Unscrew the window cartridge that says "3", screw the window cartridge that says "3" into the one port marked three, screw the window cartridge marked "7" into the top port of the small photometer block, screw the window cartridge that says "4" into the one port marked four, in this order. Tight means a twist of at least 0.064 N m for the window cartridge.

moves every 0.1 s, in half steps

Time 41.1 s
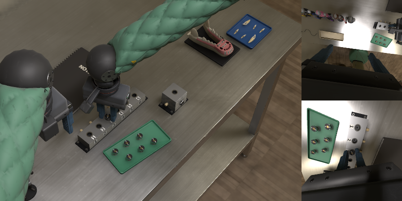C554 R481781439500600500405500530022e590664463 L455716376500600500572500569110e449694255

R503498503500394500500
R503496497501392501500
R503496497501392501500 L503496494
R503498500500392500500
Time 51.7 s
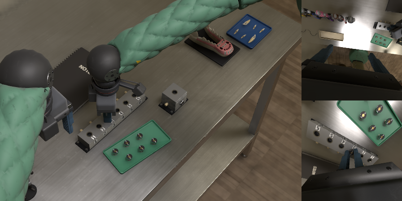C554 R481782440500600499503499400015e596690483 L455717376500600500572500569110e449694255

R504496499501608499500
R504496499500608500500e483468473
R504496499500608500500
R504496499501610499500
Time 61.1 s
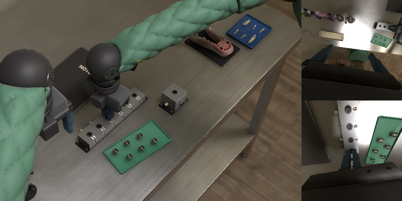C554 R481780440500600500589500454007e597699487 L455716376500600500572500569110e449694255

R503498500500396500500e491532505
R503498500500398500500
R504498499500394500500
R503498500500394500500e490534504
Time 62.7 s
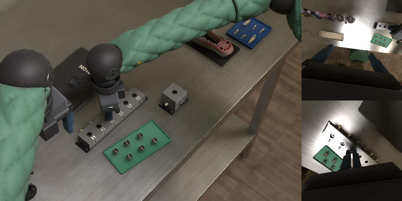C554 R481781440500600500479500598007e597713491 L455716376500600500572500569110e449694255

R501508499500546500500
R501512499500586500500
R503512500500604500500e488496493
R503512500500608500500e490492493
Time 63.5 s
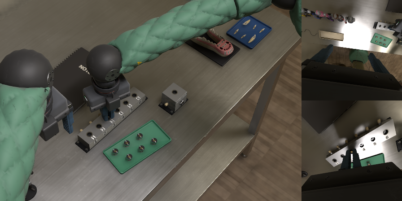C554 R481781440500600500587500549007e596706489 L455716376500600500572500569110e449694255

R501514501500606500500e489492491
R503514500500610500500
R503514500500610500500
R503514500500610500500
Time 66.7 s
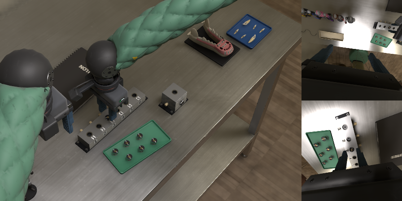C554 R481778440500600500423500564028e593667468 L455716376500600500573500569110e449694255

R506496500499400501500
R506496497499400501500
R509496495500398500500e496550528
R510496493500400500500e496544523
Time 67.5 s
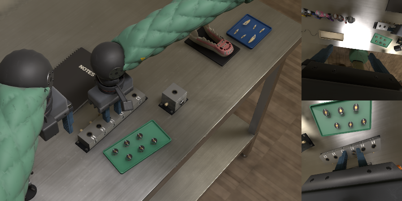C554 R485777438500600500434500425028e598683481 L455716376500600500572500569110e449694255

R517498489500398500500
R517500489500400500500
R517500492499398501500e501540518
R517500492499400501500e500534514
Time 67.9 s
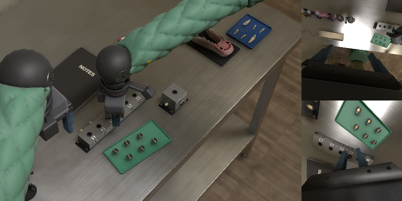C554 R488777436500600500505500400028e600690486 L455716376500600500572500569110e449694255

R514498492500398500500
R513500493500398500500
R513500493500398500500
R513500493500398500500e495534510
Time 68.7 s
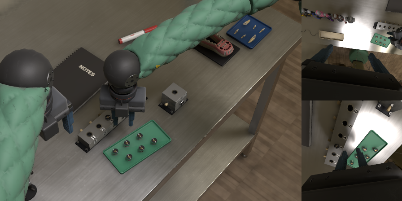C554 R492778433500600500600500504028e603702491 L455716376500600500572500569110e449694255

R507502499500400500500e496534507
R507500499500404500500
R504498499500430500500
R501498499500458500500
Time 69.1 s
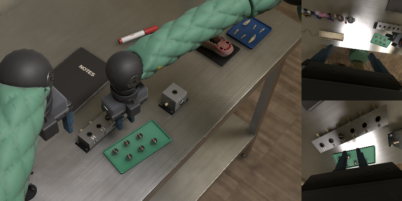C554 R493779433500600500576500565028e603707493 L455716376500600500572500569110e449694255

R501496499500480500500
hold
hold
hold
hold
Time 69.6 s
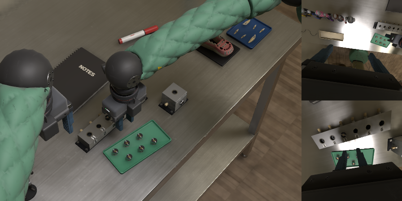C554 R493779433500600500570500572028e603708493 L455716376500600500572500569110e449694255

R510498490493492493500
R519500479488482487500
R532502464486480485500e482520495
R543504452488480484500e480516494
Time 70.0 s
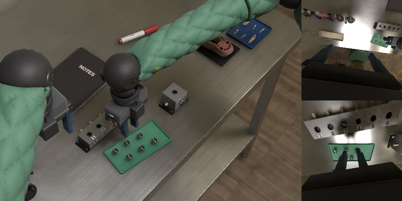C554 R496779428508599493562500578028e602710493 L455717376500600500572500569110e449694255

R543504452488480484500e482520495
R535506462489482483500
R525506474493488487500
R515504484496492493500
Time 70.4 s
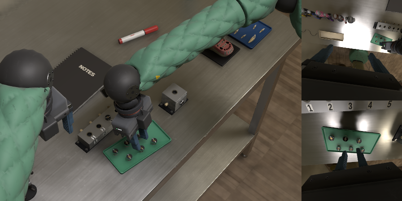C554 R504781419521597488551500586028e599713492 L455717376500600500572500569110e449694255

R507502493497496497500
hold
hold
hold
hold
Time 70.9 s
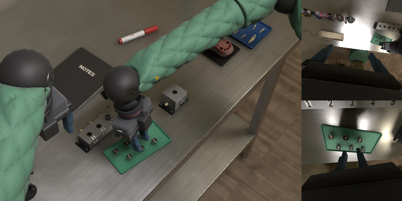C554 R504782419522597487550500587028e599713492 L455716376500600500572500569110e449694255

R503506500
R504514499
R504516499
R501514499
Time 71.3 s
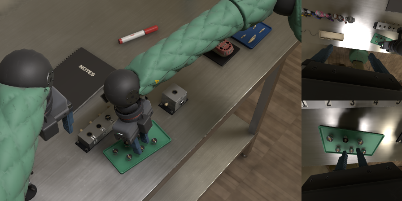C554 R504785419522597487550500587028e598715492 L455716376500600500572500569110e449694255

R501510499
R503506500
R503502500
hold
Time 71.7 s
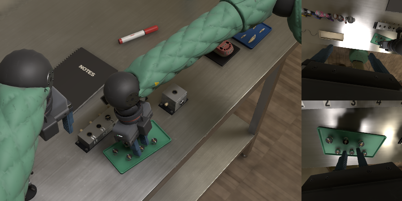C554 R504787419522597487550500587028e598716492 L455716376500600500572500569110e449694255

R503498500500500500472
hold
hold
hold
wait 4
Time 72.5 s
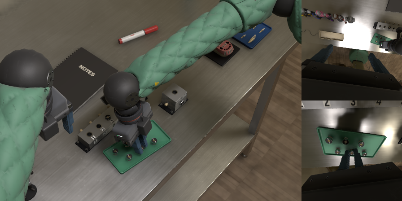C554 R504787419522597487550500587015e598716492 L455716376500600500572500569110e449694255

R504486504
R508476512
R516464529
R525458548e538486517
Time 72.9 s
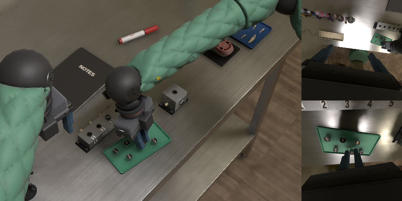C554 R505783422522597487550500587015e601715493 L455717376500600500573500569110e449694255

R537456572e554484523
R547460588e566488526
R548462595
R545468592
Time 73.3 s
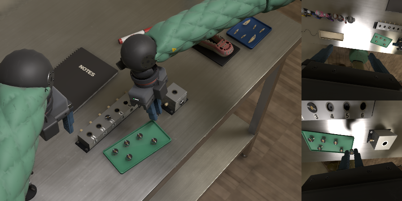C554 R515774440522597487550500587015e617711499 L455716376500600500572500569110e449694255

R541476585
R536484571e546502514
R531488556e534500510
R524492543e522504506
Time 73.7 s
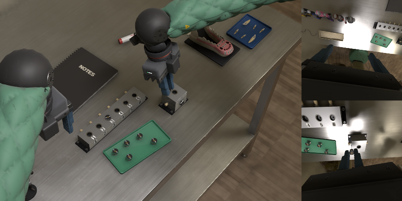C554 R522771454522597487550500586015e630710503 L455716376500600500572500569110e449694255

R516498529
R511502517
hold
R503498503
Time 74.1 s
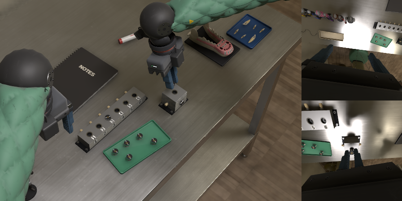C554 R525771460522597487550500587015e634711504 L455716376500600500573500569110e449694255

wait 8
R501498499
hold
hold
hold
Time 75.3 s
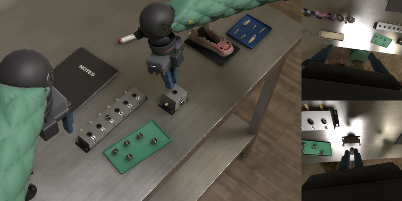C554 R524771460522597487550500587015e633711504 L455716376500600500572500569110e449694255

R507502496
R513508493
R513514493
R511514495
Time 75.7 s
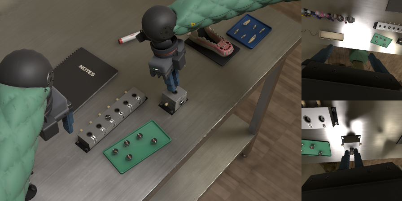C554 R526772459522597487550500587015e634712504 L455716376500600500572500569110e449694255

R507514496
R504510499
R504506499
R503504497
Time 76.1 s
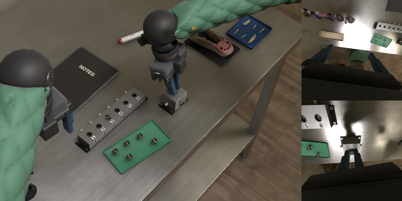C554 R527776459522597487550500587015e635713504 L455717376500600500572500569110e449694255

hold
hold
hold
R501500499500512500500
R503498500500526500500
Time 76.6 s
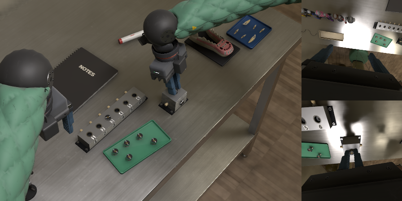C554 R527776459522597486555500583014e635713504 L455717376500600500572500569110e449695255

R503498500499540501500e507502502
R503498500500552500500
R503498500500560500500
R503498500500564500500e520502503
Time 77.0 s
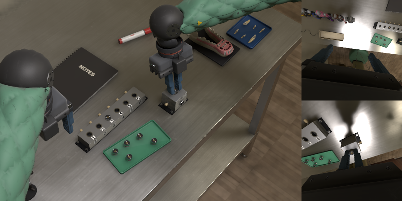C554 R527776459515597479581500559015e640713505 L455716376500600500572500569110e449694254

R503498500500560500500
R503498500500556500500
R503498500501544499500
R503498500501532499513e506496500
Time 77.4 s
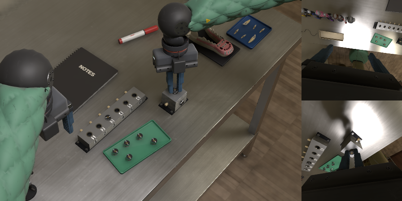C554 R527776459505597475598500519015e645712506 L455716376500600500572500569110e449695254

R503498500500516500500
hold
hold
hold
R503496500506496500500
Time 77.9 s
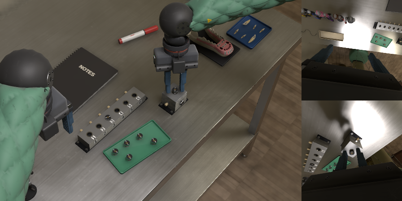C554 R527776459504597474599500515028e646711506 L455717376500600500572500569110e449695255

R503496500511492503500
R501496499515484505500
R503496500518476505500
R504496499520464506500
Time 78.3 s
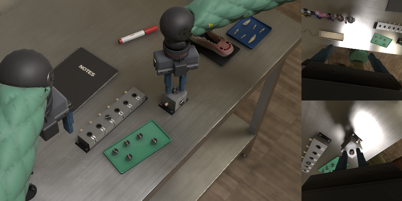C554 R527776459504599485597500526028e645709505 L455716376500600500572500569110e449695255

R503496497520450509500e483494497
R501498499517436509500
R503498500512424507494e489506500
R503498500505414506500
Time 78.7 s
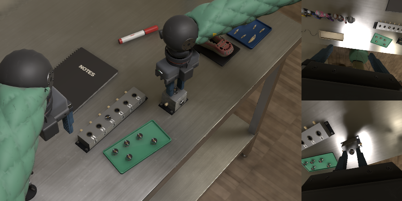C554 R527776459501600499574500568028e644708505 L455716376500600500572500569110e449694255

R503498500501412501500e496516504
R503500500500412500500
R501496499500416500478
R503496500500450500500
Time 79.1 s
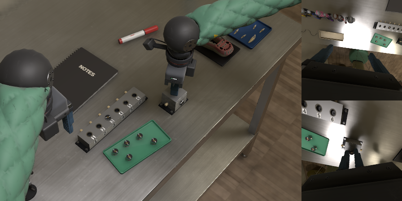C554 R527776459500600500524500597015e644711505 L455716376500600500572500569110e449694255

hold
R501496499500498500500
hold
hold
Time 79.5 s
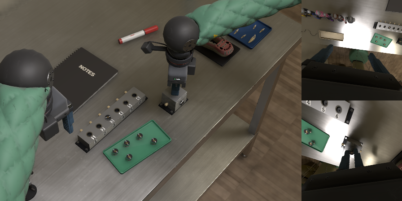C554 R527776459501600500509500600015e644711506 L455716376500600500572500569110e449694254

R501496499500546500500e496490498
R501496499500592500500
R501496499501604501500
R503496500501604501500e494490497
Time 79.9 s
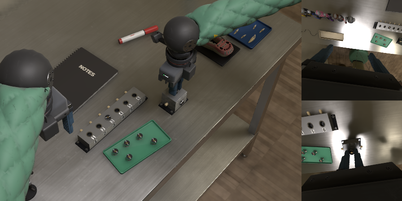C554 R527776459500600500566500575015e644709505 L455716376500600500572500569110e449694254

R503496500500608500500e493484496
R503496500500608500500
R503496500500606500500e493486496
R503496500500606500500
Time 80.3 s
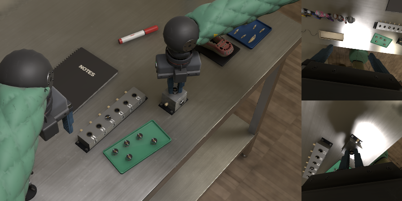C554 R527776459500600500599500513015e644704504 L455717376500600500572500569110e449695255

R503496500500608500500e489484494
R503496500500608500500
R503496500500606500500e489484494
R503496500500606500500
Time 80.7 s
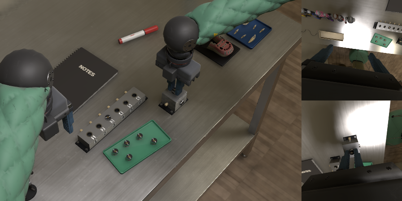C554 R527776459500600499577500436015e644700503 L455716376500600500572500569110e449694255

R504496499501606499500e489484494
R504496499501606499500
R504496499500608500500e489480491
R504496499500606500500
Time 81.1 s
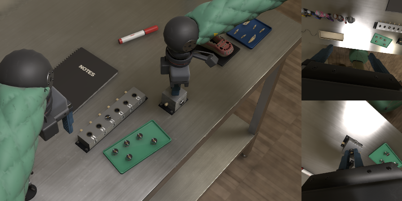C554 R527776459500600500496500400015e644695501 L455717376500600500572500569110e449694255

R504496499500606500500e488476490
R504496499499608499500
R504496499499608499500
R504496499500606500500e483478488
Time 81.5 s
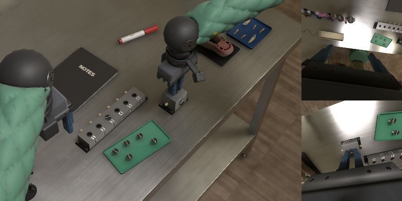C554 R527776459500600500424500435015e643690499 L455717376500600500572500569110e449694255

R504496499500608500500
R504496499499608499500
R503496497499606499500e481474485
R503496497499606499500
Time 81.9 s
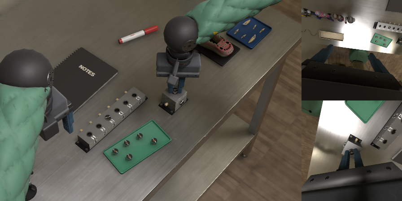C554 R527776459500600500401500511015e642683496 L455716376500600500572500569110e449694255

R503496497501606499500
R503496497501598499510e482474484
R503496497499562499507
R503496500497520500500
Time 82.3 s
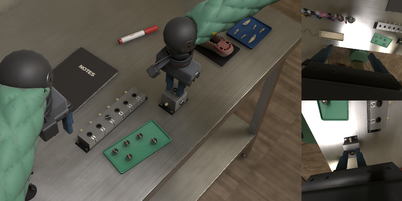C554 R527776458500600500422500562025e641677493 L455717376500600500572500569110e449695255

R503498503500504500500
R504498502500492500500
R504498499500452500500
R503498500500412500500e492532515
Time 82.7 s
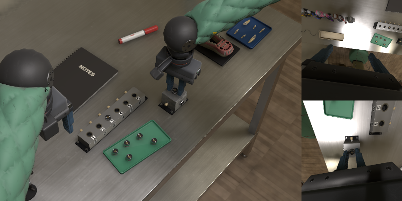C554 R527776459500600500410501543022e641678494 L455716376500600500572500569110e449695255

R501498499500394500500
R501498499500392500500
R503498500499394501500e497540517
R503498500499390501500
